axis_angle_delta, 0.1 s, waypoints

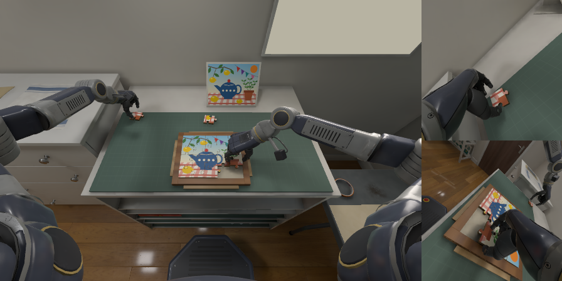R 424 -97 44, -1 3 -100, -4 100 3, 28, tips 15 16 124, 15 75 125, 7 43 68, -10 41 61, -22 40 55. L 682 356 49, 2 -1 -100, -99 16 -3, 32, tips 15 -14 125, 15 -79 125, 6 -43 74, -10 -40 66, -22 -39 59. Base. Head 0 54. Camera 107 0 605, 59 0 -81, 0 -100 0

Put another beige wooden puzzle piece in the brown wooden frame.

right position: 0.0 0.0 -0.1; rotation: -0.98 -0.16 -0.10 0.1; gripper: 2.7; thumb: 0.0 -0.1 0.0; index: 0.0 -0.1 0.0; middle: 0.0 0.0 0.0; ring: 0.0 0.0 0.0; little: 0.0 0.0 0.0
left position: 0.0 0.0 0.0; rotation: -0.05 0.46 -0.89 0.5; gripper: 3.3; thumb: 0.0 0.0 -0.1; index: 0.0 0.0 0.0; middle: 0.0 0.0 0.0; ring: 0.0 0.0 0.0; little: 0.0 0.0 0.0
base: 0.0 0.0 0.0
head: -0.3 -0.2
